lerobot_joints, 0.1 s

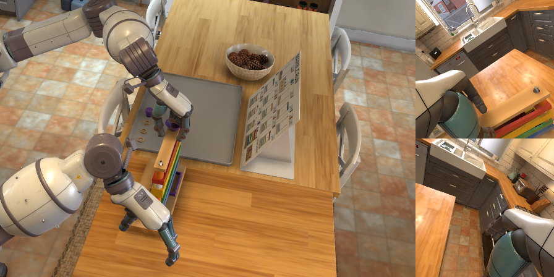R joints 143 65 -73 87 67 -98 43, 777 -553 288, 0 0 -100, 87 -50 0, 119, tips 21 -14 152, 30 130 154, 6 130 155. L joints 150 12 -85 81 80 -86 62, 799 -156 282, -1 -2 -100, -99 13 1, 19, tips 22 -31 153, 23 -84 156, 9 -56 78. Torso joints 285. Base. Camera 816 -1384 1345, 6 75 -65, 99 3 12
{"right_j1.pos": 143.2, "right_j2.pos": 65.5, "right_j3.pos": -73.1, "right_j4.pos": 86.6, "right_j5.pos": 66.9, "right_j6.pos": -97.7, "right_j7.pos": 43.3, "right_grip.pos": 100, "right_thumb_x.pos": 21.3, "right_thumb_y.pos": -13.6, "right_thumb_z.pos": 151.9, "right_index_x.pos": 29.9, "right_index_y.pos": 129.6, "right_index_z.pos": 153.6, "right_middle_x.pos": 5.8, "right_middle_y.pos": 130.2, "right_middle_z.pos": 154.5, "left_j1.pos": 150.3, "left_j2.pos": 12.4, "left_j3.pos": -84.6, "left_j4.pos": 81.0, "left_j5.pos": 80.2, "left_j6.pos": -86.1, "left_j7.pos": 62.4, "left_grip.pos": 16, "left_thumb_x.pos": 21.7, "left_thumb_y.pos": -30.7, "left_thumb_z.pos": 153.5, "left_index_x.pos": 22.5, "left_index_y.pos": -84.3, "left_index_z.pos": 155.9, "left_middle_x.pos": 8.7, "left_middle_y.pos": -55.8, "left_middle_z.pos": 78.2, "t1.pos": 285.0, "forward.pos": 0.0, "left.pos": 0.0, "turn_left.pos": 0.0}

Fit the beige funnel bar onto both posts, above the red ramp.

{"right_j1.pos": 143.2, "right_j2.pos": 65.5, "right_j3.pos": -73.1, "right_j4.pos": 86.6, "right_j5.pos": 66.9, "right_j6.pos": -97.7, "right_j7.pos": 43.3, "right_grip.pos": 100, "right_thumb_x.pos": 21.2, "right_thumb_y.pos": -13.5, "right_thumb_z.pos": 151.9, "right_index_x.pos": 30.0, "right_index_y.pos": 129.5, "right_index_z.pos": 153.6, "right_middle_x.pos": 5.7, "right_middle_y.pos": 130.2, "right_middle_z.pos": 154.5, "left_j1.pos": 150.3, "left_j2.pos": 12.4, "left_j3.pos": -84.6, "left_j4.pos": 81.0, "left_j5.pos": 80.2, "left_j6.pos": -86.1, "left_j7.pos": 62.4, "left_grip.pos": 23, "left_thumb_x.pos": 21.7, "left_thumb_y.pos": -25.2, "left_thumb_z.pos": 153.5, "left_index_x.pos": 21.6, "left_index_y.pos": -90.0, "left_index_z.pos": 154.9, "left_middle_x.pos": 8.7, "left_middle_y.pos": -54.8, "left_middle_z.pos": 84.8, "t1.pos": 285.0, "forward.pos": 0.1, "left.pos": -0.1, "turn_left.pos": 0.0}
